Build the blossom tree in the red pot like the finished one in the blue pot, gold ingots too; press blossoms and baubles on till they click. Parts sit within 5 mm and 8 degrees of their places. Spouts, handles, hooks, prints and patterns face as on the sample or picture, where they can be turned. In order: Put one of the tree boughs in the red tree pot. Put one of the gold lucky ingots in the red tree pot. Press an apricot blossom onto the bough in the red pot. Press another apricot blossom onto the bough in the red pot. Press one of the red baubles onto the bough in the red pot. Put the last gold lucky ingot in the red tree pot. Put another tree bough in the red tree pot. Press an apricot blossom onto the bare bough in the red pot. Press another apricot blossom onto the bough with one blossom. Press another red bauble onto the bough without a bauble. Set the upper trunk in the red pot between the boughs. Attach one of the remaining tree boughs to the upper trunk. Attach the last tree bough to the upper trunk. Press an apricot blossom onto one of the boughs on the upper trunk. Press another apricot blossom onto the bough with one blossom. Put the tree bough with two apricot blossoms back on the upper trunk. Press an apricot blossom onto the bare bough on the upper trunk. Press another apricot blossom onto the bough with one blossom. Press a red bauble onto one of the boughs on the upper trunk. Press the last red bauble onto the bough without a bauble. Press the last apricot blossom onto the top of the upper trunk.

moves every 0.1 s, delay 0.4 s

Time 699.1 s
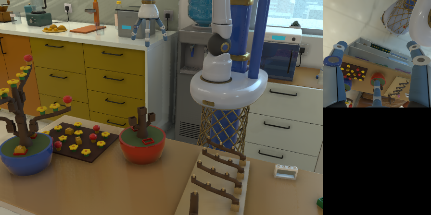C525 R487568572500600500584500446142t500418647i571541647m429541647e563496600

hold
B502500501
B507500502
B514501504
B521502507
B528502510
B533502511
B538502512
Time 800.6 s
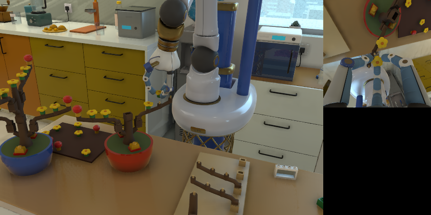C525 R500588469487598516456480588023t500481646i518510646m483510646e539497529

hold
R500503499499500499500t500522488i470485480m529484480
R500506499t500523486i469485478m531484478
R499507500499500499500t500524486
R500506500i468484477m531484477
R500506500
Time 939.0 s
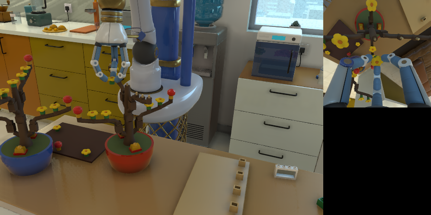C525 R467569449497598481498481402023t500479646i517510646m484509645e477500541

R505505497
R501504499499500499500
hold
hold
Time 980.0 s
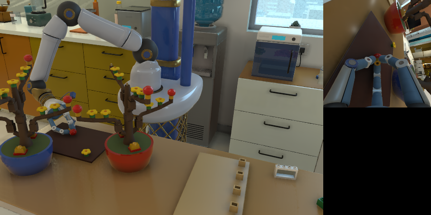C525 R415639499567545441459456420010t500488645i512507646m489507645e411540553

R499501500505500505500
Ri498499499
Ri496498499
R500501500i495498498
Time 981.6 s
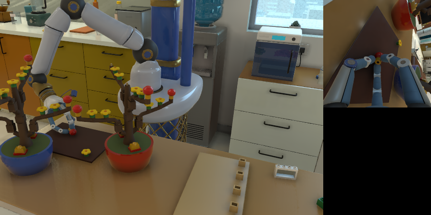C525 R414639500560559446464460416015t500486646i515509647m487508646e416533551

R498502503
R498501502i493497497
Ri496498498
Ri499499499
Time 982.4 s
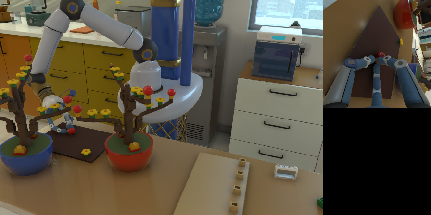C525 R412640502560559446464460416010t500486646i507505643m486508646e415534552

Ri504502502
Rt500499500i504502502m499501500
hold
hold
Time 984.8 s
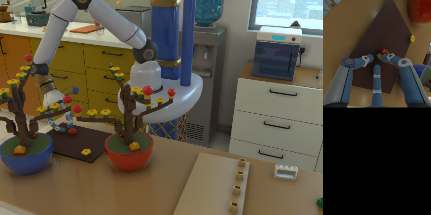C525 R411638503547578458471469410025t500480646i518510646m482510646e425523547

R507494494512505509500
R507495494513507510500
R507495494513507510500
R507496494513507510500
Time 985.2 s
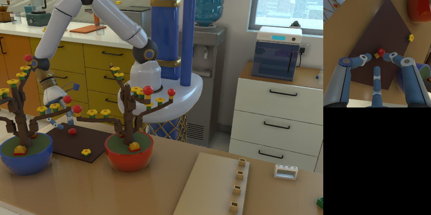C525 R411634502542582462469473409032t500476647i521512646m479512646e430519546

R507497494513507511500
R506496495513508512500
R506497495512508512500
R507498495511508512500
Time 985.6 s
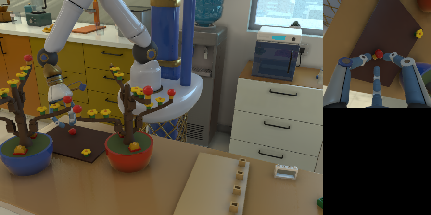C525 R414633500526593475463486408033t500476647i521512646m479512646e442511541

R506498495511508512500
R506498495511508512500
R507499495511508512500
R507499495510507512500
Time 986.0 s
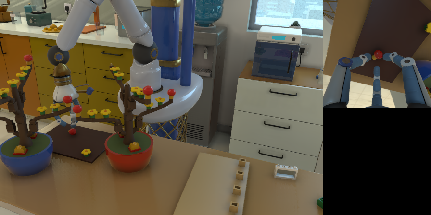C525 R416632499509599489456494411033t500476647i521512646m479512646e454507535

R506499495509507512500
R504499496507506511500
R504499497505504508500
R502501499503503505500
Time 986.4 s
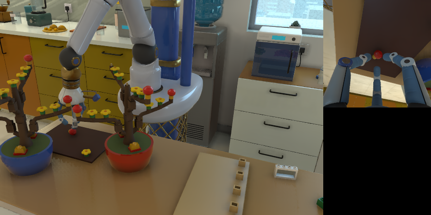C525 R418631497488599507445499416033t500476647i521512646m479512646e467507528

R500502500e509505491
R500502500501500501500e505503495
hold
hold
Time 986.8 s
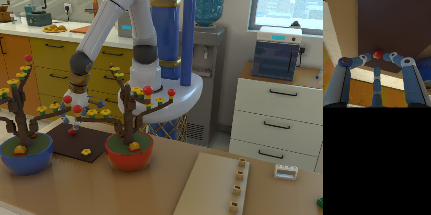C525 R420630496475595517439498421033t500476647i521512646m479512646e477510521

hold
hold
R498503499503502498500
R497508498505503496500
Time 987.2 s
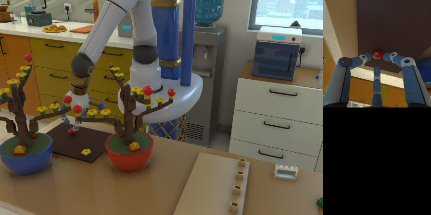C525 R420631496473595518439498421033t500476647i521512646m479512646e479511519

R497511498504502496500
R497511501502501497500
R498510502501500499500
R498509502
R499507502
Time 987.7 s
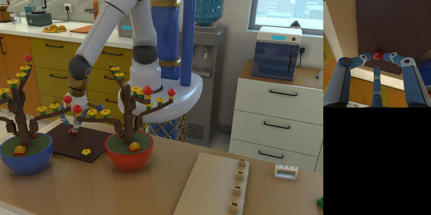C525 R419632496476595521437501422033t500476647i521512646m479512646e477513516

R498505502
R499503501
hold
hold
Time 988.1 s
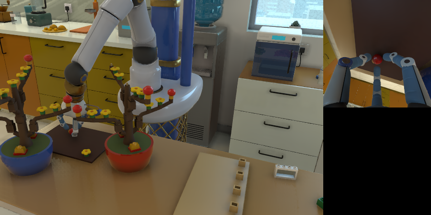C525 R418637496479595525437506423033t500476647i521512646m479512646e475516512

hold
Rt500505500i496498500m504498500
hold
Rt500505500i496498500
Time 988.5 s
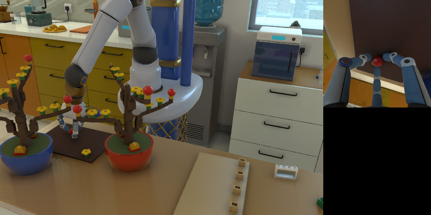C525 R418639496479595525437506423033t500476647i521512646m479512646e474517512

Rt500504500i496498500m504498500
Rt500506498i493496497m507496497
Rt500512495i486492493m514492493
Rt500514493i483490490m517490490
Rt500511494i486492492m515492492
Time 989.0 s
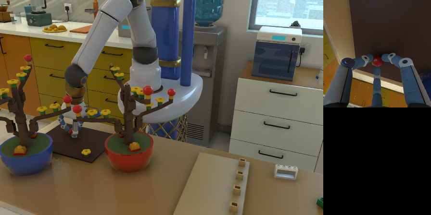C525 R418639496479595525437506423024t500481647i518510646m482510646e474517512

Rt500510495i488492493m514493493
Rt500509496i489492494m513493493
Rm514493493
Rt500510495m515493492
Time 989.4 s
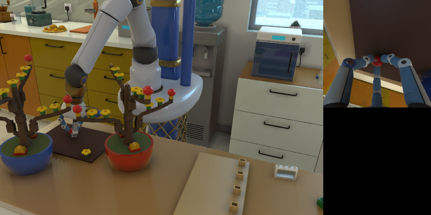C525 R418639496479595525437506423019t500484646i515509645m484509646e474517512

R500498501i488492494
R500493501
R500485500499500498500
R500475499496500496500
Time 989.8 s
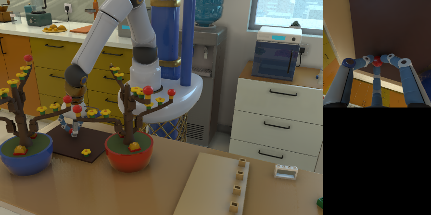C525 R418639496479595525437506423019t500483646i515509645m484509646e474517512

R502466497492500493500
R505459495489500490500
R506456494488500488500
R508457494488500487500
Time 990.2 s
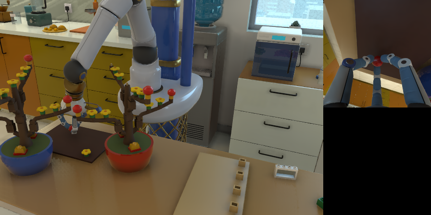C525 R418634496481595523437506423019t500483646i515509646m484509646e474515514

R510459495488501487500
R511461495487500487500
R512463497487500487500
R514465499487500487500
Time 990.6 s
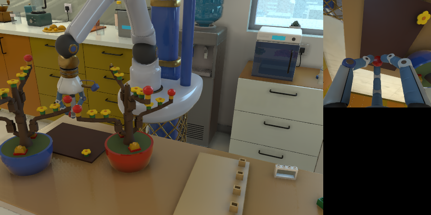C525 R421616494495600507438503422019t500483646i515509646m484509646e472505530

R516466501487500487500
R517467503488500487500
R518468505488500487500
R518468506487500487500
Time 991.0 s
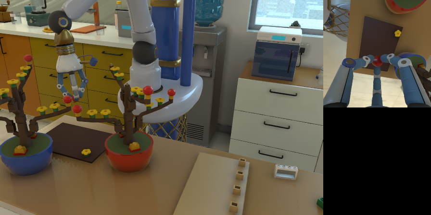C525 R426600492514598489438500422019t500484646i515509646m484509646e471500545

R518467506487500486500
R517466504487500486500
R517465502487500487500
R517464500487500487500
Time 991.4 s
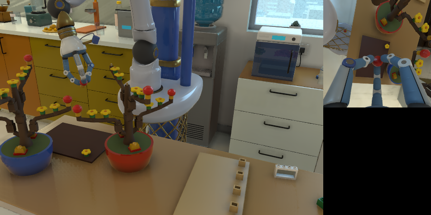C525 R434585493532590471437497422019t500484646i515509646m484509646e474497555

R521468498488500487500
R526474496489500488500
R529482497491500490500
R526491497493500492500
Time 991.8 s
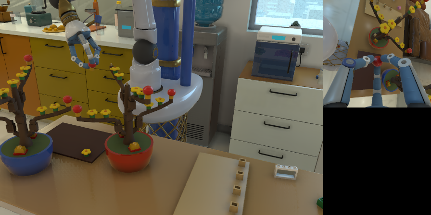C525 R443570494548575454436494423019t500484646i515509646m484509646e477496564

R519499498495499495500
R508505499
R502506500499500499500
hold
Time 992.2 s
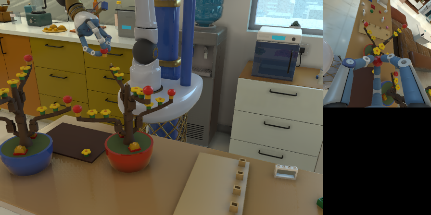C525 R454559492558559444435493425019t500484646i515509646m484509646e481496570

hold
hold
hold
hold
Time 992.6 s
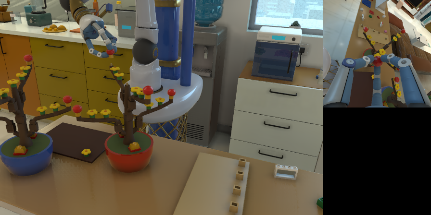C525 R458560492560555442435493425019t500484646i515509646m484509646e482496572

R500506500502501502500
R500511500503502503500
R501510501502501503500
R501507501
R500506500t500509496i487493493
R500506499
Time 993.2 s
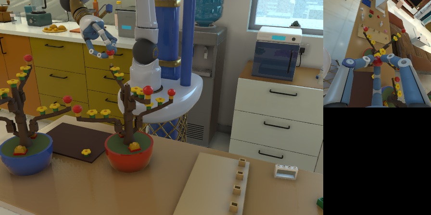C525 R458562492560556443434493425019t500484646i515509646m484509646e482496572

hold
R500501500
hold
hold
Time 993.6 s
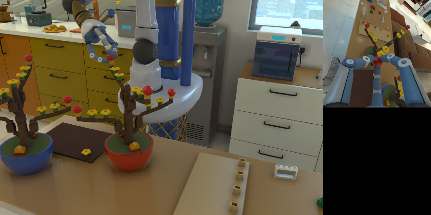C525 R458565492558559443434492425019t500483646i515509646m484509646e482496572

R500504501t500514493i481489489m520489488
R499508502t500517491i478487486m523487485
R499509502
R499508502
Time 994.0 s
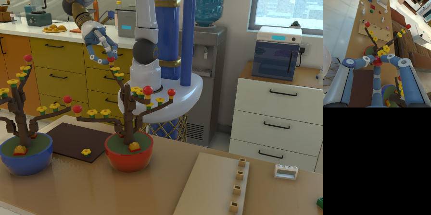C525 R458566492558559443434492425019t500483646i515509646m484509646e482496572

R500507500m524488485
R500506500
R500505500
R500503499501500500500
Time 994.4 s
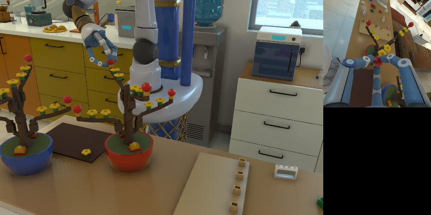C525 R457569493558559443434492425018t500484646i515509645m484508645e481496571

R501498499
R501495499
R500495500
hold
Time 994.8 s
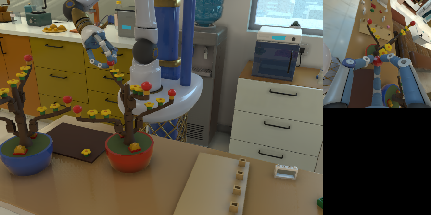C525 R457570494558558443434492425018t500484646i516509645m486509645e481496570

hold
hold
Rt500509496i488494494m512493493
Rt500501500i499500500m501500500
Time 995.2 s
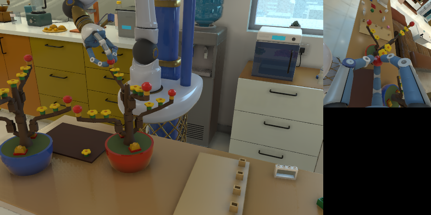C525 R457569493558559443434493425018t500484646i515509645m485509646e481496571

Rt500499500i501500500m499500500
Rt500498500i501501500m499501500
Rt500498499i501501499m499501499
Rt500498499i502501499m498501499
Rt500491500i508505500m493504500
Rt500489501i510506501m491505501
Ri507504501
hold
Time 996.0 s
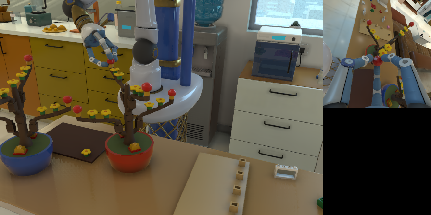C525 R457569493558559443434493425024t500481646i517510645m483510646e481496571

Rt500498500
hold
hold
hold
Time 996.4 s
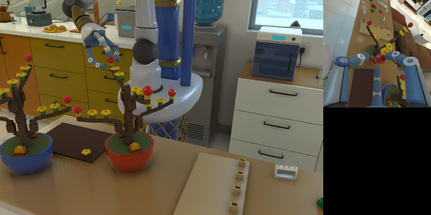C525 R457569494558559443434493425044t500470647i526515646m474515646e481496571

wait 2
R499498501
R496496504
R492492508
R488489512
R484492511499499502500
R479501506498497505500
R475512499498494509500
